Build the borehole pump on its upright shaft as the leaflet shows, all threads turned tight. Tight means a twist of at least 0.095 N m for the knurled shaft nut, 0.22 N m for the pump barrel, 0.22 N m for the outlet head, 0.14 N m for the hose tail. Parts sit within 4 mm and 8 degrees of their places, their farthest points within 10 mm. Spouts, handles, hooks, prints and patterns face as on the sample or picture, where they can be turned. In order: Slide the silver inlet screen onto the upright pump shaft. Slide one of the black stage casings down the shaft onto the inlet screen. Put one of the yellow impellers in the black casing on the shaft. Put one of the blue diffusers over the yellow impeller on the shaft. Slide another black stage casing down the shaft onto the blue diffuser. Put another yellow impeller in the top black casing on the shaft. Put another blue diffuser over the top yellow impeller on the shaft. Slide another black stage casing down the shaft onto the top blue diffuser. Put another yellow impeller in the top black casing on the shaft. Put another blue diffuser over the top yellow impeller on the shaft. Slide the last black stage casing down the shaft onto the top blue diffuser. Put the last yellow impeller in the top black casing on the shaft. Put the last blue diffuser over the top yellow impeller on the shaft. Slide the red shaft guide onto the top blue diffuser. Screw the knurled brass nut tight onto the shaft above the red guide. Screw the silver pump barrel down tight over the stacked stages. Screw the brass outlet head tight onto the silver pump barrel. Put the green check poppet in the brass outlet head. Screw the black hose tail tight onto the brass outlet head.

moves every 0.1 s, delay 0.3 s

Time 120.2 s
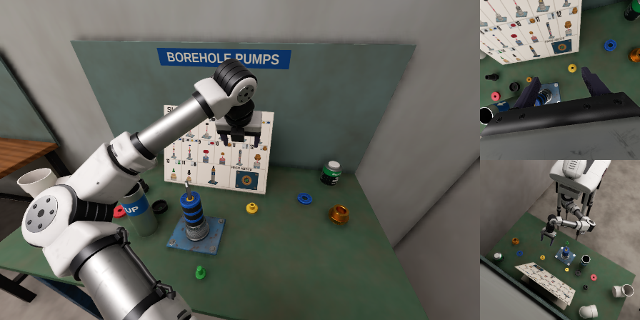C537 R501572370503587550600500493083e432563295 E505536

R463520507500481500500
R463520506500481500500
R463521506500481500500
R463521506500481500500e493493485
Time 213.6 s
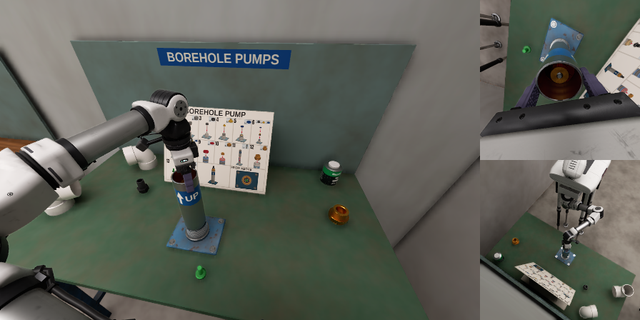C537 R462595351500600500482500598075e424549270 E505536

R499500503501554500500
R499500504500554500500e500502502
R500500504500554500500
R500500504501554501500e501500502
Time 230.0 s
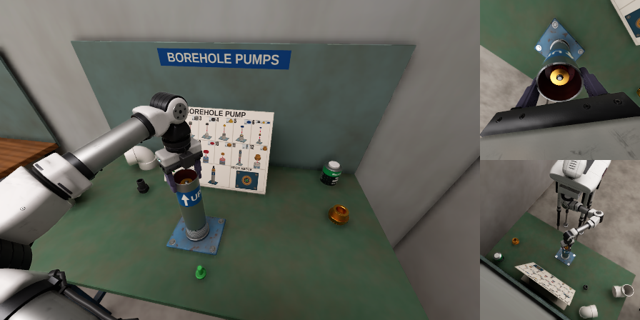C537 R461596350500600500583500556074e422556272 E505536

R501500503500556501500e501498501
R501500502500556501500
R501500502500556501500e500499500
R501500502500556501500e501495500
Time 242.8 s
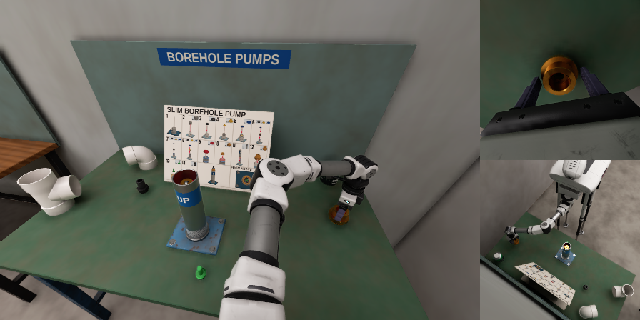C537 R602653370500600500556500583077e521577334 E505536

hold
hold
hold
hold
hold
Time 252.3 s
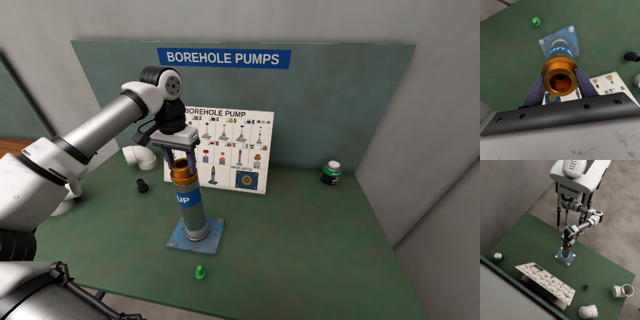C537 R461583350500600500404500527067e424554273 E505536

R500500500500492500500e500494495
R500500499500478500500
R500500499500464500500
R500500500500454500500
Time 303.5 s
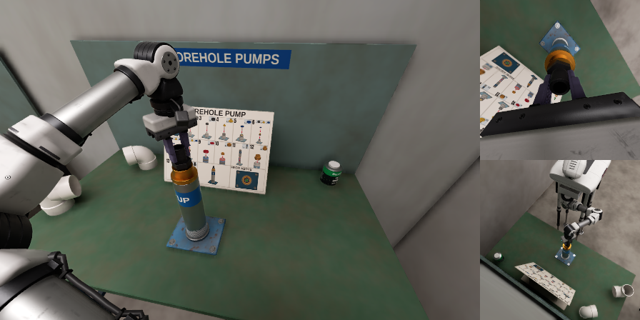C537 R461573351500600500415500447030e427546274 E505536

R499500501501547501500
R499500501501537500500
R499500501500521500500
hold
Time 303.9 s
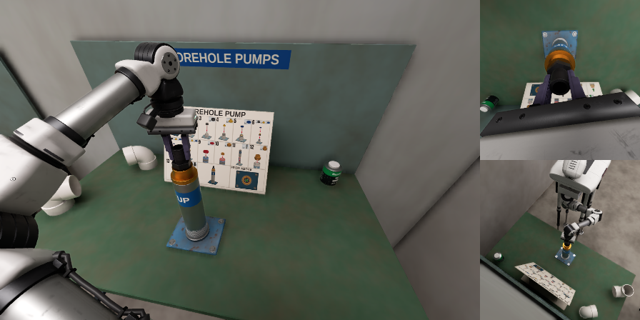C537 R461573351500600500402500517030e426550276 E505536

R499500501501501500500
hold
R499500501501499500510
hold
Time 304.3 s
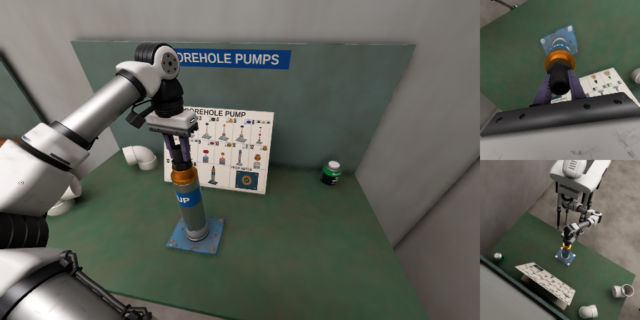C537 R461573351500600500405500530030e426552277 E505536

hold
hold
hold
hold
R500500499500498500500
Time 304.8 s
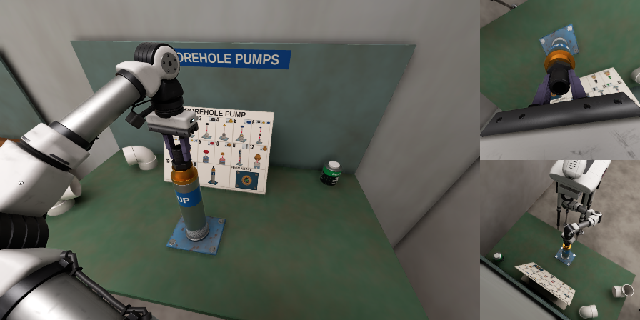C537 R461573351500600500404500529040e426552277 E505536

R500500500500485500500e501493496
R500500500500471500500
R500500500500458500500
R500500499500450500500e504482490
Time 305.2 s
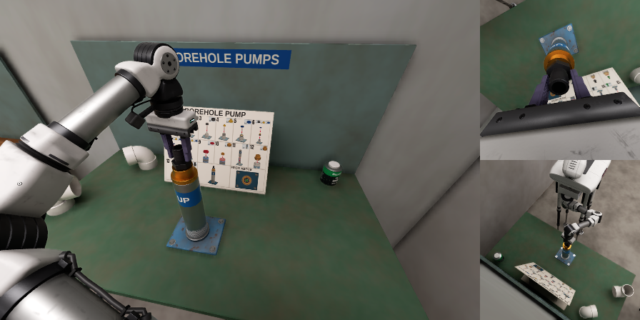C537 R461573351500600500402500520040e426551276 E505536

R500500500500447500500
R500499500500446499500
R500499500500445499500e502493496
R500500499500445500500e499501500
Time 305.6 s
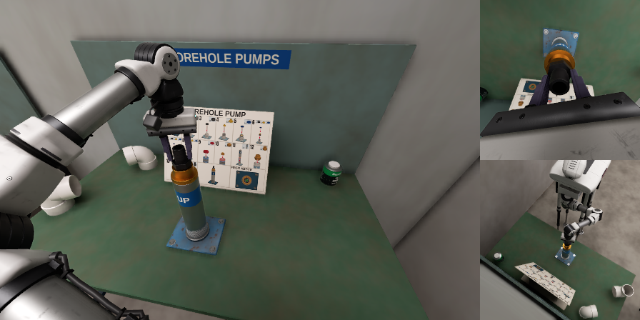C537 R461573351500600500408500461040e428544272 E505536

R501500500500446500500e499502501
R501500500500446500500e500500500
R500500500501446500500e500500499
R500500500501446500500e500500499
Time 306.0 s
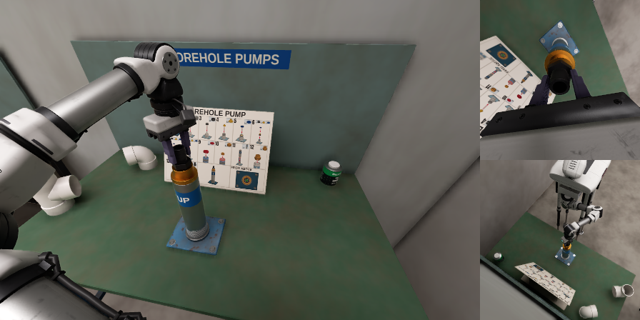C537 R461573350500600500474500403040e428542271 E505536

R500500500500446499500e499502501
R501500500500446499500e499502501
R500500500500446500500e500501500
R500500500500445500500e501499500
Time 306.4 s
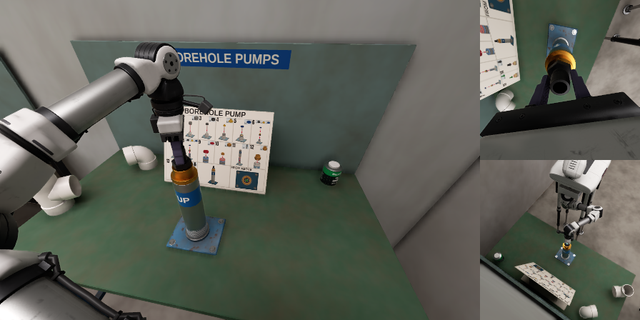C537 R461573351500600500552500415040e428542272 E505536

R500500501500445500500e500500500
R500500501500446500500e500499500
R500501501500446500500e500499499
R500500500501446500500e500501500
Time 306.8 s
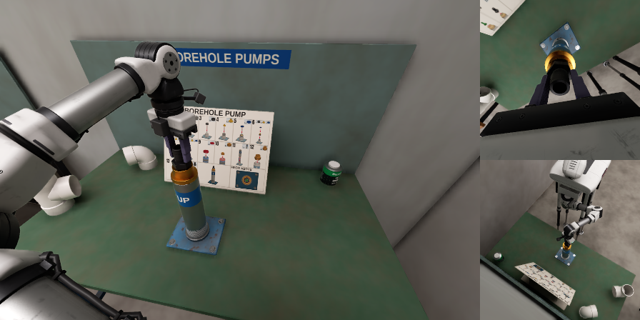C537 R461573351500600500595500470040e428542272 E505536

R500500500501446500500e499502500
R500500500500446499500e500500500
R500500500500445499500e500499500
R499500500500445500500e501499501
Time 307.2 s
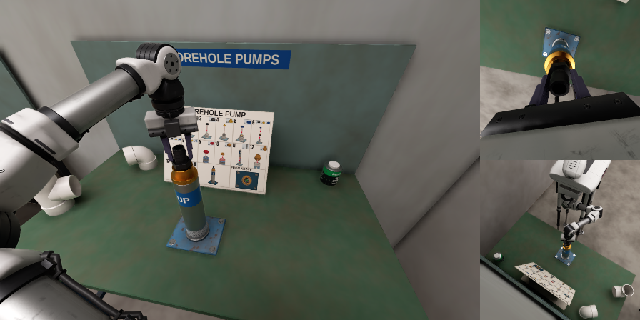C537 R461573351500600500588500548040e428542272 E505536

R499500500500446500500e500500500
R500500500500446500500e500501500
R500500500500446500500e500500500
R500500500500447500500e500500500
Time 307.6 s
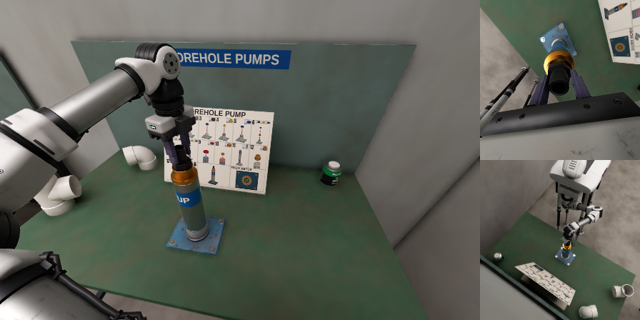C537 R461573351500600500515500599040e428542272 E505536

R500500500500453500500e500500500
R500500500500463500500
R500500500500479500500e501497498
hold
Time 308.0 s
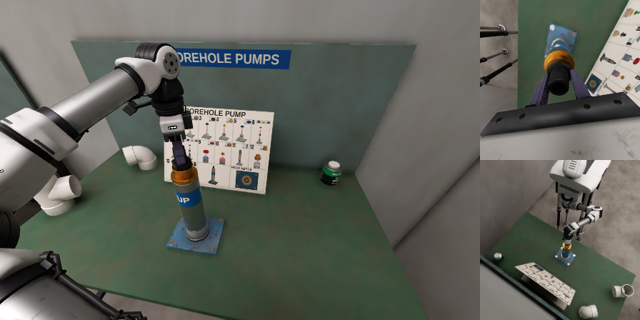C537 R461573351500600500442500582040e428542272 E505536

hold
R500500501500500500479
hold
hold
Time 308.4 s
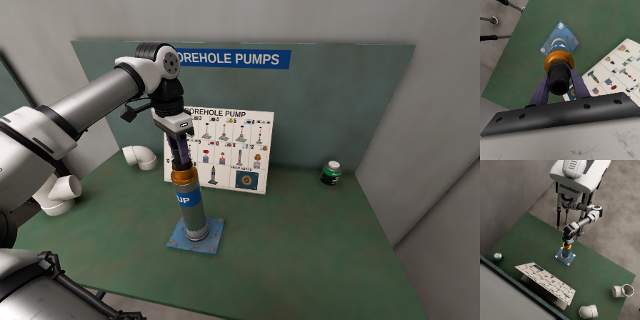C537 R461573351500600500428500569040e428541271 E505536

hold
hold
hold
R498500500501502500500
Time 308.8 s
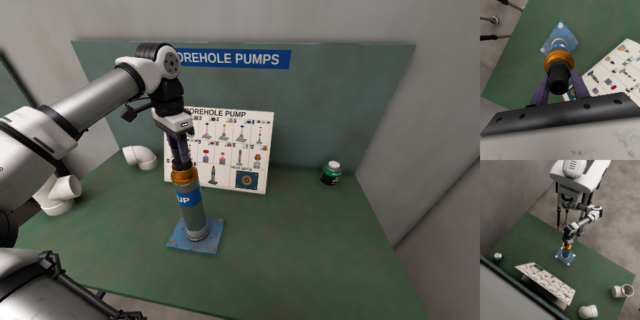C537 R461573351500600500428500569029e428541272 E505536

R498500500501515500500
R498500501500529500500
R499500501500542501500
R499500501500550501500e497510506
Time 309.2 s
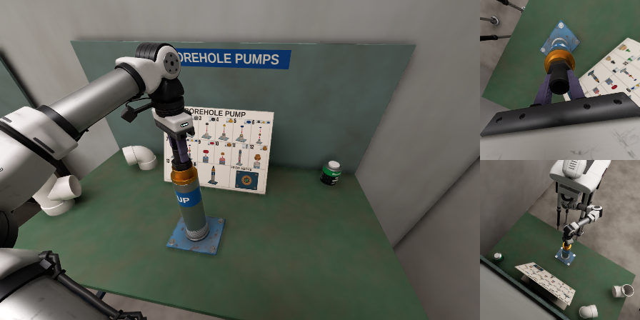C537 R461573351500600500431500572029e428542272 E505536

R498500501500554501500e498506502
R498500501500555501500e500500500
R498500502500555501500e500500500
R499500502501555500500e500499499
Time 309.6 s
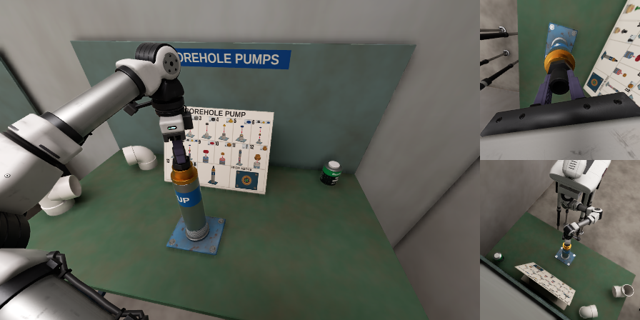C537 R461573351500600500488500599029e427546274 E505536

R499500502501555500500e500500500
R499500502500555501500e501499500
R499500503501555500500e500501501
R500500503501555500500e500499500
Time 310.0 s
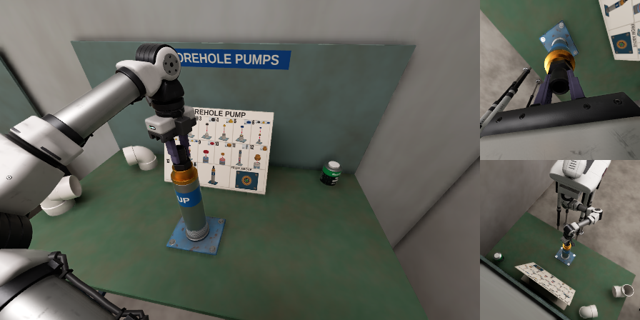C537 R461573350500600500564500577029e427546274 E505536

R500500503501555501500e500500501
R500500502501555500500e501499500
R500500502500555500500e501500501
R501500502500555501500e501499501
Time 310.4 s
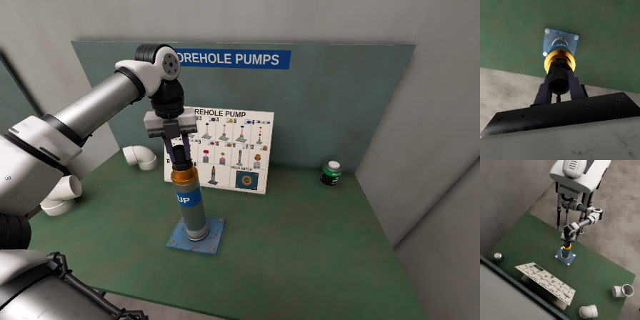C537 R461573350500600500600500507029e427546274 E505536

R501500502500555500500e500500501
R501500502500555500500e500499500
R501500501501555501500e500500501
R501500501500556501500e501499500
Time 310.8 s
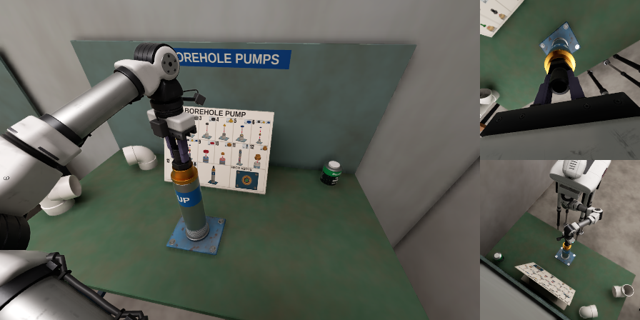C537 R461573350500600500567499426029e427546273 E505536

R501500501500556501500e501500501
R501500501501555501500e500499500
R501500501500555501500e500500500
R501500500500555501500e500499499
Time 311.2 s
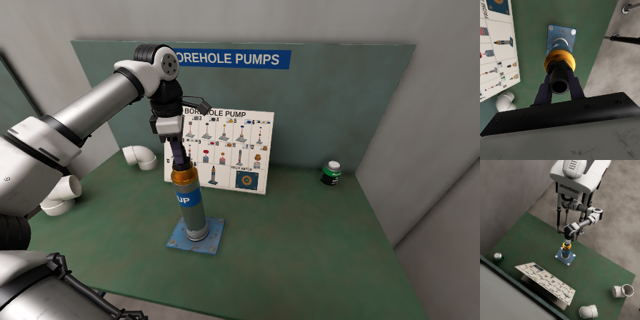C537 R461573350500600500502500400029e427546273 E505536

R501500500501555500500e500500500
R500500500500553500500e500499499
R500500500500546501500e500498498
R500500500501537500500
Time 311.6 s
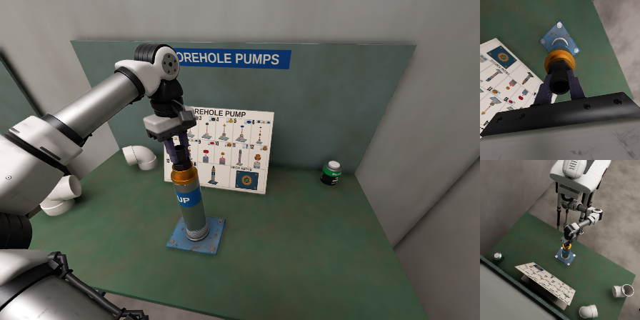C537 R461573351500600500429500430029e427546274 E505536

R500500499500522500500
R500500499500509500500
hold
hold
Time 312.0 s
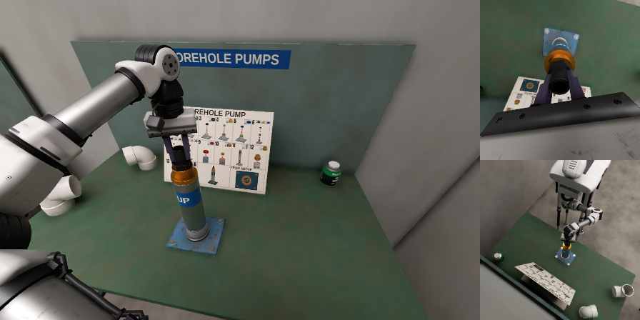C537 R461573351500600500401500483029e426547274 E505536

R499500500500502500519
hold
hold
hold
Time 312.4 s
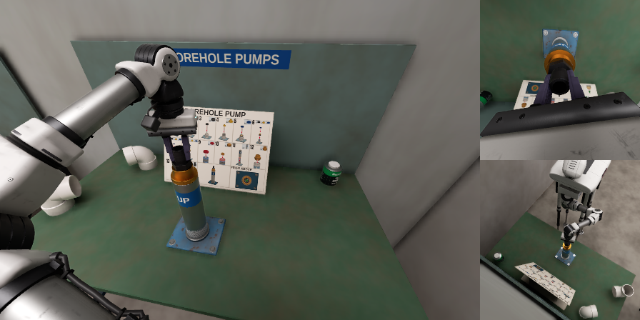C537 R461573351500600500401500486029e426547274 E505536

R500499500
R500494500
R501488499
R501480496
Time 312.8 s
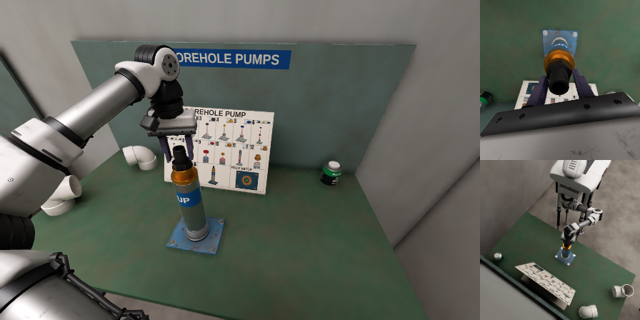C537 R461573351500600500401500487048e426548274 E505536

R502475490
R504480477e500488484
R506489465e494494473
R508495456e491499468
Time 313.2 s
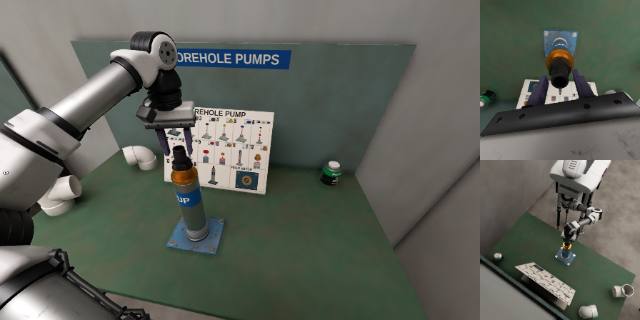C537 R461564348500600500401500488048e428544274 E505536

R508498454e491501466
R508499457
R507499462
R505500473
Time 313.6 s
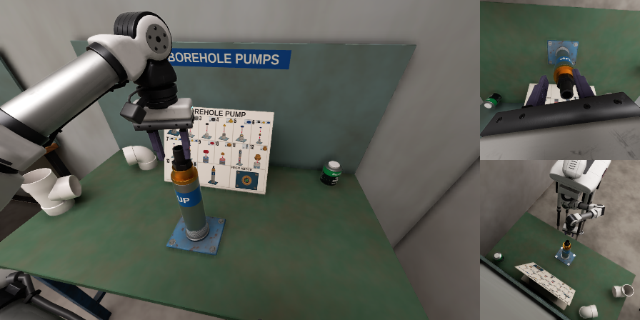C537 R465562329500600501401500488048e425542260 E505536

R503500483
R501500492
hold
hold
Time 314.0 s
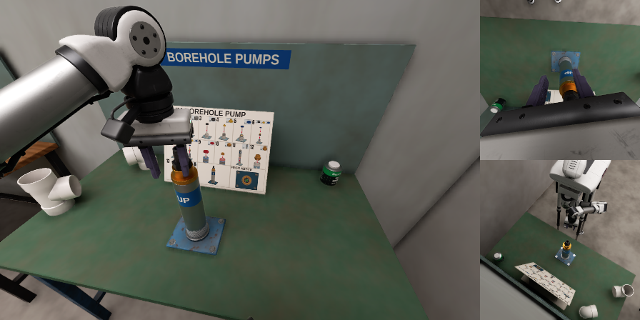C537 R467562319500600501401500488048e423544252 E505536

hold
hold
hold
R500500501
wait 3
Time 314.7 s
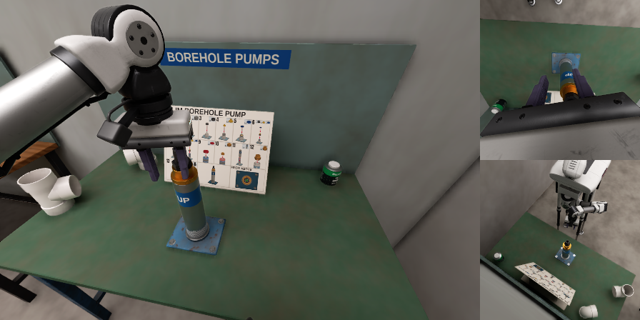C537 R467562319500600500401500488048e423544252 E505536

hold
hold
hold
hold
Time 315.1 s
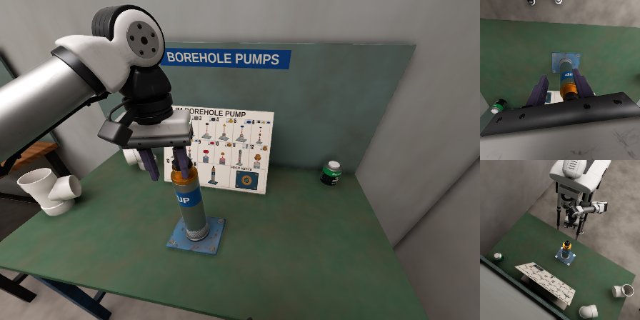C537 R467562319500600500401500488048e423544252 E505536

hold
hold
hold
hold
